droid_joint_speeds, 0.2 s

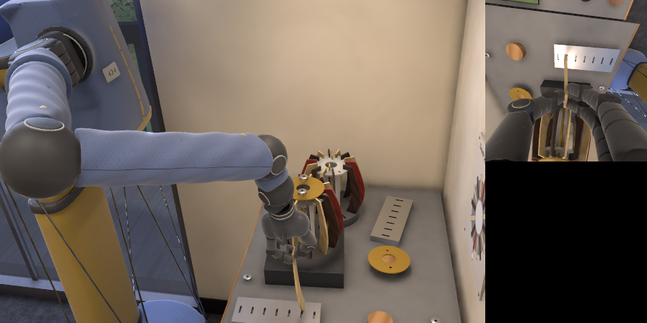R joints 103 64 -123 113 -53 6 -41, 672 -362 234, 7 31 -95, -100 4 -6, 0, tips 0 -12 175, 15 9 178, -15 9 177. Torso joints 890. Base. Camera 779 -1311 1071, -19 84 -51, 98 16 -10

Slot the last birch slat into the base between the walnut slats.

[0.08, 0.04, 0.05, 0.04, -0.10, 0.05, 0.03, 1.00, 0.000, 0.000, 0.000, 0.000, 0.000, 0.000, 0.000, 0.000, 0.000, 0.001, 0.000, 0.000, 0.00]
